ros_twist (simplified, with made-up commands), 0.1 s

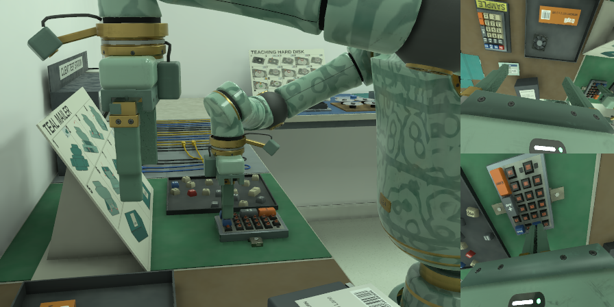R 473 8 50, 1 0 -100, -11 99 0, 3. L 575 385 257, 0 0 -100, 0 -100 0, 110. Base. Camera 495 866 408, -3 -96 -27, -100 3 0

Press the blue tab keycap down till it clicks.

right_twist: {linear: {x: 0.000, y: 0.000, z: 0.000}, angular: {x: 0.00, y: 0.00, z: 0.00}}
right_gripper: {position: 0.000}
left_twist: {linear: {x: 0.000, y: 0.000, z: 0.000}, angular: {x: 0.00, y: 0.00, z: 0.00}}
left_gripper: {position: 0.110}
cmd_vel: {linear: {x: 0.000, y: 0.000}, angular: {z: 0.00}}
